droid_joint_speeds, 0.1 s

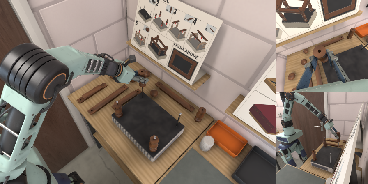R joints 16 32 40 113 -102 33 -72, 653 95 239, 70 -9 -70, -13 -99 0, 36. Torso joints 416. Base. Camera 215 -357 924, 42 46 -79, 73 -68 -1

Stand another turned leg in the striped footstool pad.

[-0.01, 0.18, -0.03, -0.27, 0.62, -0.09, -0.68, 1.00, 0.000, 0.000, 0.000, 0.00]
